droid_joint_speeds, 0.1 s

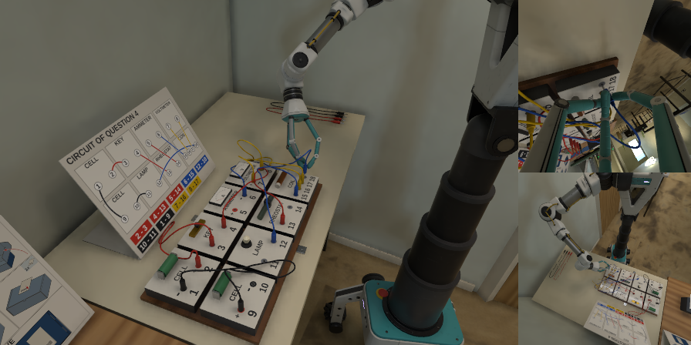R joints 67 56 -103 103 120 -45 -108, 416 -126 81, -19 68 -71, -55 53 65, 16, tips 0 3 196, 17 11 198, 19 -10 178. Torso joints 518. Base. Camera 444 753 711, 9 -79 -60, -99 -12 0

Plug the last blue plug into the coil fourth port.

[-0.02, -0.01, 0.00, 0.00, -0.01, 0.02, 0.01, 0.99, 0.000, 0.000, 0.000, 0.000, 0.000, 0.000, 0.000, 0.000, 0.000, 0.000, 0.000, 0.000, 0.00]
